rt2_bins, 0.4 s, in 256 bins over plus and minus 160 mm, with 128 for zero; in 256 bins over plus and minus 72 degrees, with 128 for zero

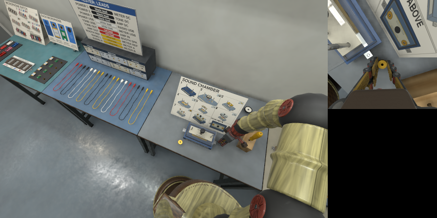R 488 83 22, 0 0 -100, 96 -28 0, 26. Base. Camera 30 233 987, 38 29 -88, 61 -79 0

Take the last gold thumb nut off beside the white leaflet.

0 128 128 128 128 128 128 159 128 128 128
